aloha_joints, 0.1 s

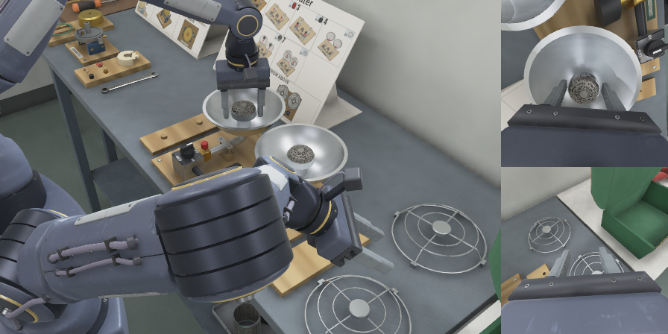R joints 53 37 53 123 51 -61 114, 510 -369 137, 65 -45 -61, -56 -83 1, 54. L joints -18 54 -11 69 -13 62 78, 585 109 103, 0 1 -100, -87 50 0, 66. Torso joints 569. Base. Camera 39 -691 765, 44 62 -65, 81 -58 -1
[-0.316, 0.939, -0.189, 1.211, -0.232, 1.080, 1.367, 0.60, 0.929, 0.643, 0.920, 2.148, 0.892, -1.069, 1.988, 0.49, 0.569, 0.000, 0.000, 0.000]

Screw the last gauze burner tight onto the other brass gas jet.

[-0.371, 0.953, -0.295, 1.204, -0.131, 1.077, 1.765, 0.60, 0.929, 0.643, 0.920, 2.148, 0.892, -1.069, 1.988, 0.49, 0.569, 0.000, 0.000, 0.000]
